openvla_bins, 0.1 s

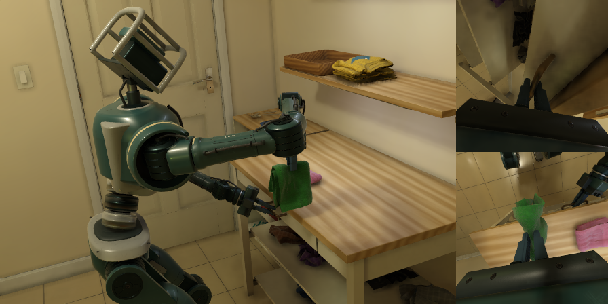R 203 44 1506, 7 93 37, -35 -32 88, 10. L 167 221 1799, 93 36 -6, 35 -92 -16, 10. Base. Camera 1524, -9 -94 -33

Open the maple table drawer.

128 128 128 128 128 128 12 128 128 128 128 127 127 11 128 128 128
